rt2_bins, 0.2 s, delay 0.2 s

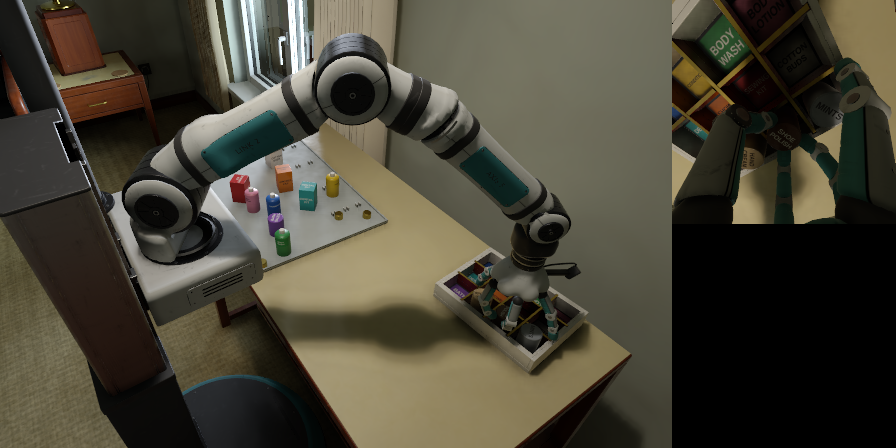R 575 -362 66, -1 0 -100, -100 -6 1, 36, tips 0 -26 146, 89 -29 145, 16 21 146, -15 21 146, -89 -29 145. Base. Camera -44 -661 799, 43 64 -64, 83 -55 0

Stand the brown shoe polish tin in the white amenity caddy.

0 128 128 129 128 128 128 197 128 114 134 128 128 128 136 138 134 121 140 134 128 128 128 128 128 128
